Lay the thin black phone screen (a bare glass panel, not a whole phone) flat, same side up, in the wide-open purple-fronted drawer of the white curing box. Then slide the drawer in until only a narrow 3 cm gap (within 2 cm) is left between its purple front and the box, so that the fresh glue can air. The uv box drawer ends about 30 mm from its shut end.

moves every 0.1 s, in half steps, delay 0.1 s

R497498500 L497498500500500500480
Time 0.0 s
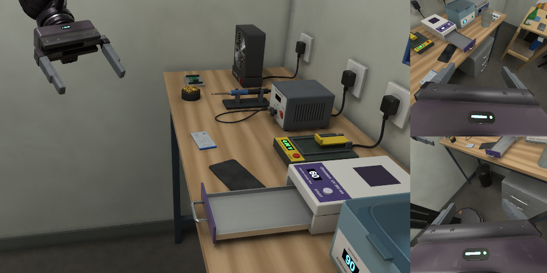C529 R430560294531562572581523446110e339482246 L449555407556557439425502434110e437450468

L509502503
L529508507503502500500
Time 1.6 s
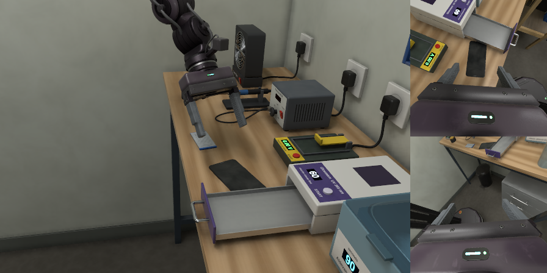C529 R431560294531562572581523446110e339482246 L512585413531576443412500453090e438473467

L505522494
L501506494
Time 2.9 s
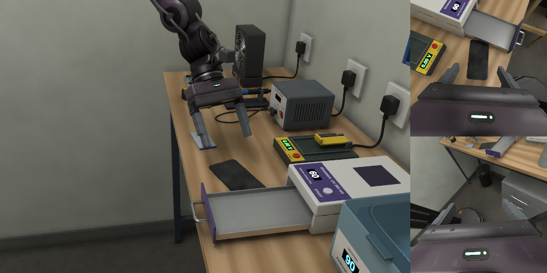C529 R430560294531562572581523446110e339482246 L513589412530578444412500453090e439480464

L502508489
L507522478
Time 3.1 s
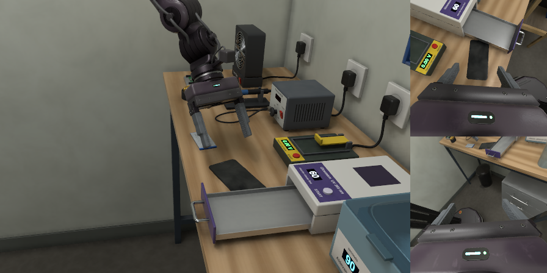C529 R430560294531562572581523446110e339482246 L513589411530578444412500453090e439480464

L508534470
L513538466499500498500
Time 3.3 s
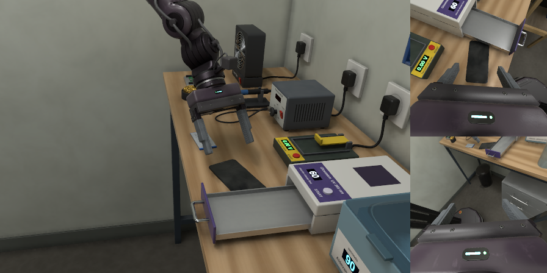C529 R430560294531562572581523446110e339482246 L515593408530577444412500453090e439484463

L513540469
L511536473
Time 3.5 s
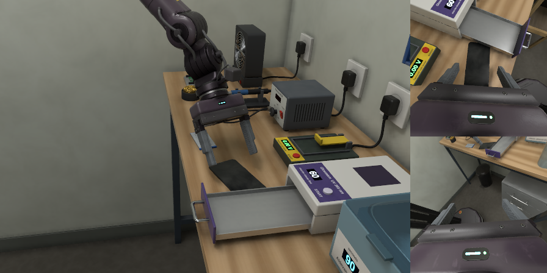C529 R430560294531562572581523446110e339482246 L517598405530577444412500453090e440490459

L507528478500500500500
L502520486
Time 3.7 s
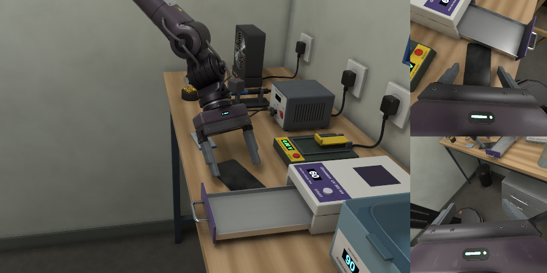C529 R431560294531562572581523446110e339482246 L518602402530577443412500453090e441494455

L500512493
L499506496
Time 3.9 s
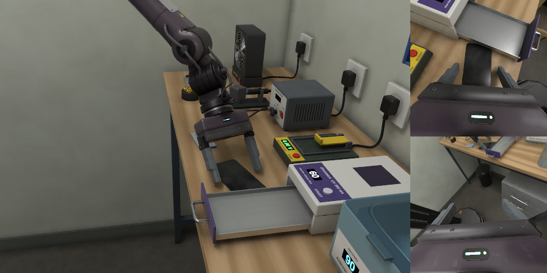C529 R430560294531562572581523446110e339482246 L519604400530577443411500454090e442497452

hold
hold
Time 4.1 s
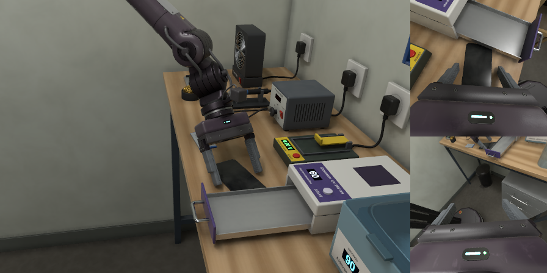C529 R430560294531562572581523446110e339482246 L519605400530577443412500453090e442498451

hold
hold
L496498501500500500475
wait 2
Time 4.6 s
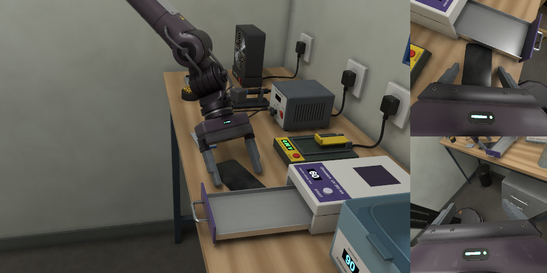C529 R430560294531562572581523446110e339482246 L519605400530577443412500453090e442498451

hold
hold
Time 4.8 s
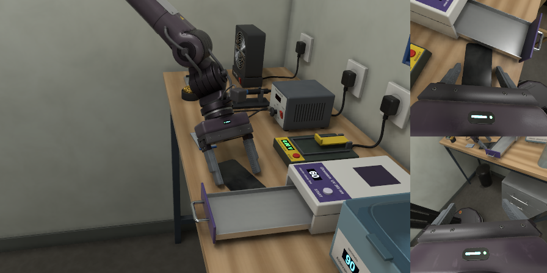C529 R430560294531562572581523446110e339482246 L519605400530577444412500453075e442498451

hold
L497498500500498500500
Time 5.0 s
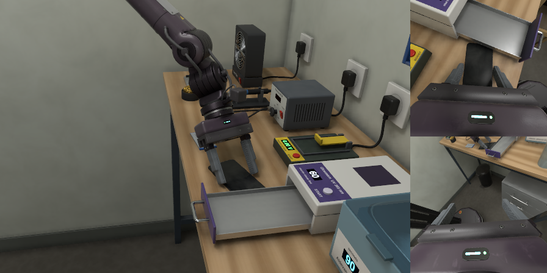C529 R430560294531562572581523446110e339482246 L519605400530577444412500453069e442498451

L497496507500486500495
L499496516500470500500
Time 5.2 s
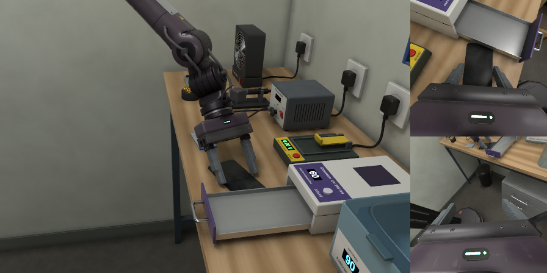C529 R430560294531562572581523446110e339482246 L519605400531577444413500451069e442498451

L500494522500464500500
L499494520500464500500
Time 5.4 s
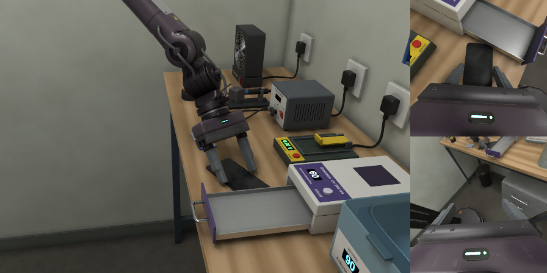C529 R430560294531562572581523446110e339482246 L519605402538577449420500441069e440497454

L501488516499466498500
L501480512499470498500
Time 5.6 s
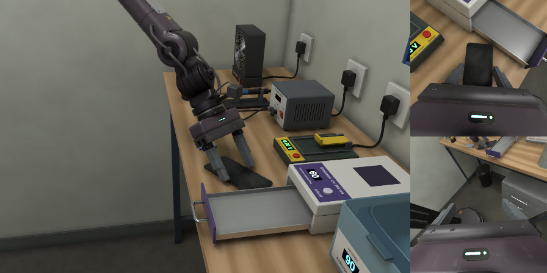C529 R430560294531562572581523446110e339482246 L519604405544577454429499430069e438497456

R497500500 L500466507500472500500
L499454498500472500500
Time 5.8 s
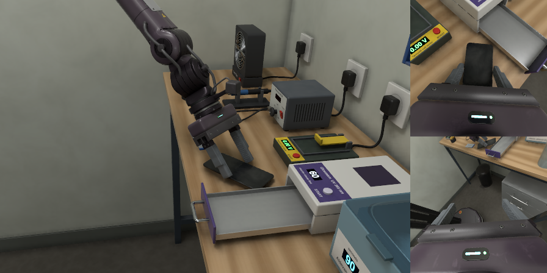C529 R430560294531562572581523446110e339482246 L519602406549577460437500422069e436495459

L500444486500468500500
L501440473500466500500
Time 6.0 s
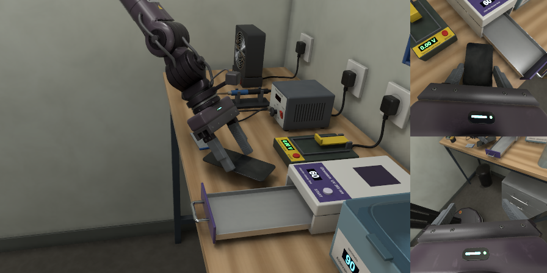C529 R430560294531562572581523446110e339482246 L520596406554577466446499416069e436492461

L504444461500464500500
L505454451500464500500
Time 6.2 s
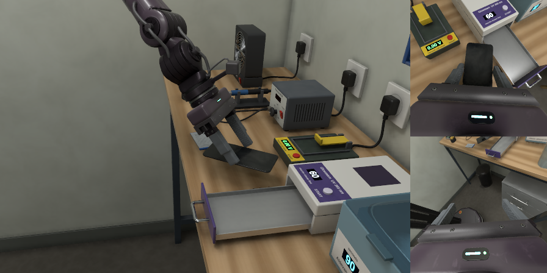C529 R430560294531562572581523446110e339482246 L520590402558577473459499409069e436489463

L504466443500464500500
L504478439500464500500
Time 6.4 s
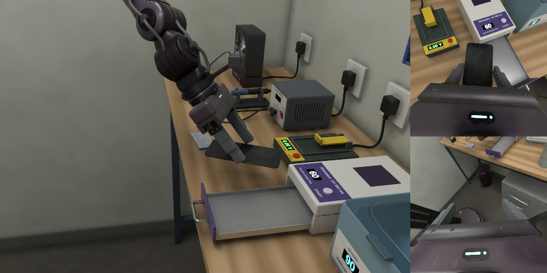C529 R430560294531562572581523446110e339482246 L521585396561577482472499404069e437490462

L504492436500464500500
L504502436502464499500
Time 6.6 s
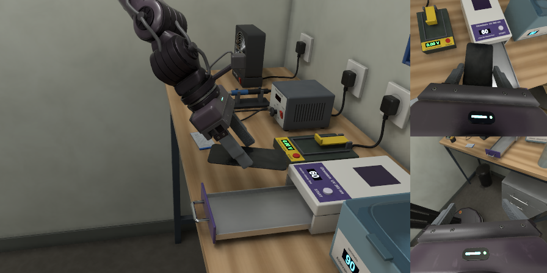C529 R430560294531562572581523446110e339482246 L522584389563577490486499401069e438495458

L501512438502466499500
L500518444500468500500
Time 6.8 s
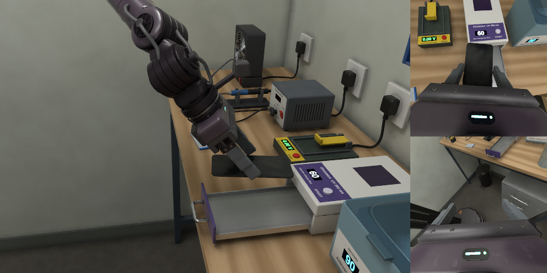C529 R430560294531562572581523446110e339482246 L523585382564577499500499400069e438503450

L496520456500474500500
L494518470500484500500
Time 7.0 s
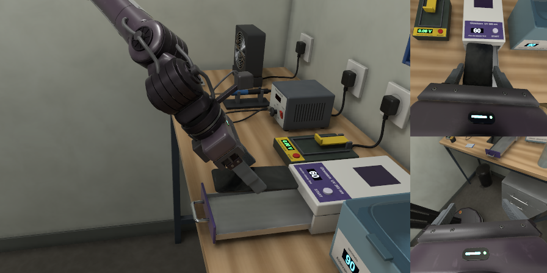C529 R430560294531562572581523446110e339482246 L523587376563577507511499401069e439509442

L498510487
L502502499500498500500
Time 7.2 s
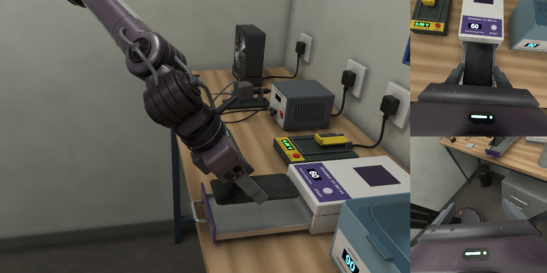C529 R430560294531562572581523446110e339482246 L523589373563577510516500401069e439512437

hold
hold
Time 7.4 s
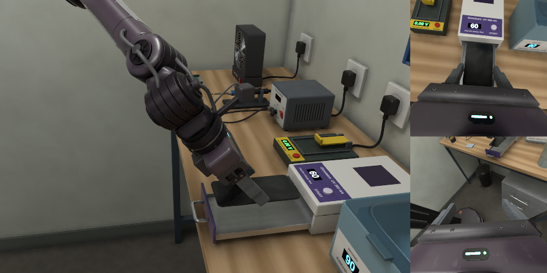C529 R430560294531562572581523446110e338482246 L523590373562577510517500401069e440512436

hold
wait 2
L498510501
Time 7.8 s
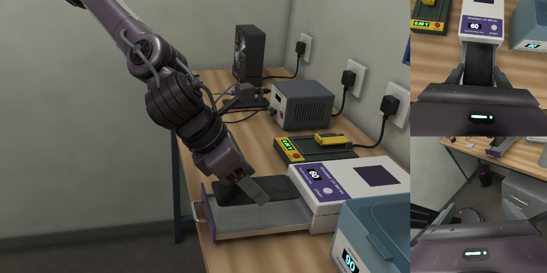C529 R430560294531562572581523446110e339482246 L523590373562577510517500401069e440512436

L500524503
L501534502
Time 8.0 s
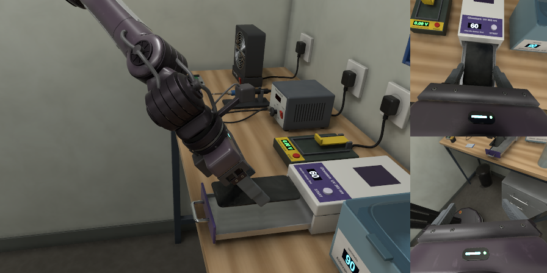C529 R430560294531562572581523446110e339482246 L523591373562577510517500401069e440513435

L500540500500502497500
L498534501
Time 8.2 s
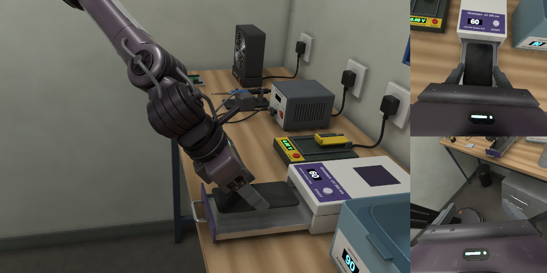C529 R430560294531562572581523446110e339482246 L524595373562577510517500401069e440513433

L498522501500500500500
L497512500
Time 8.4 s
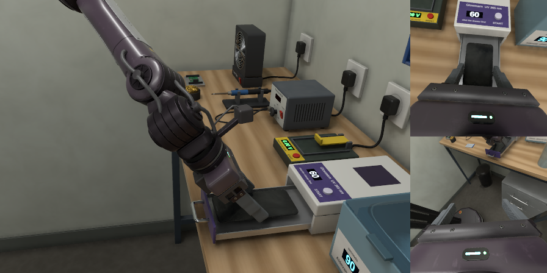C529 R430560294531562572581523446110e339482246 L524599373563577510516500401069e440514432

L496508501500500500510
L497502502500500500507
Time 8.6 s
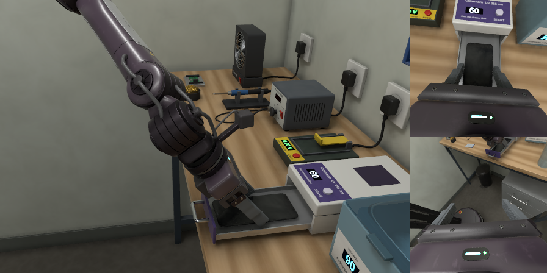C529 R430560294531562572581523446110e339482246 L524601373563577510516500401069e440514431

hold
hold
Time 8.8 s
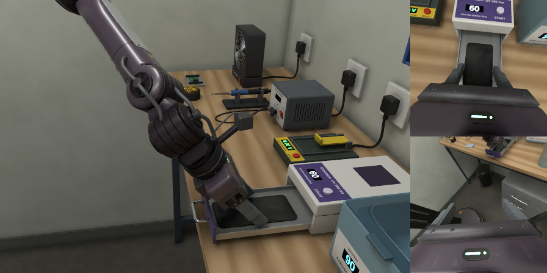C529 R430560294531562572581523446110e339482246 L524601373563577510516500401069e440515430

hold
hold
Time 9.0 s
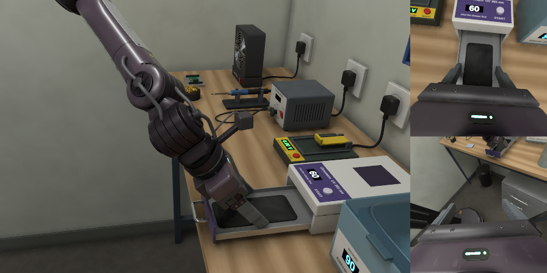C529 R430560294531562572581523446110e339482246 L524601373563577510516500401079e440515430

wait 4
L498500501
hold
L498498501
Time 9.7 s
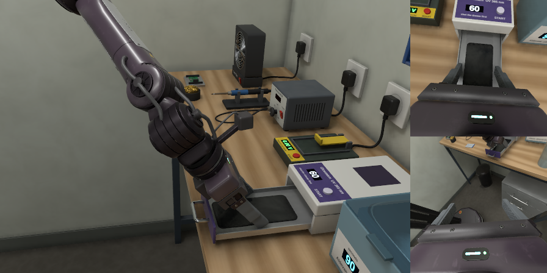C529 R430560294531562572581523446110e339482246 L524601373563577510516500401076e440515430

hold
hold
L494484499
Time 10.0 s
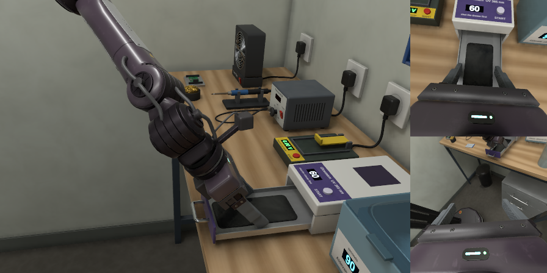C529 R430560294531562572581523446110e339482246 L524601373563577510516500401076e440515430

L487470499
L476460500
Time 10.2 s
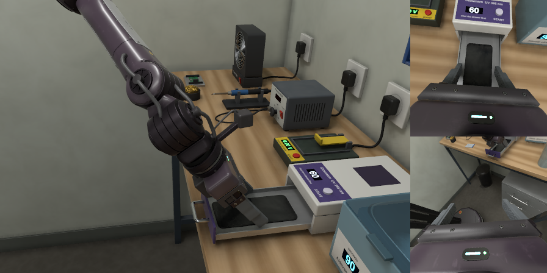C529 R430560294531562572581523446110e339482246 L523599373563577510516500401076e440514431

L462456495
L445460492498500501500
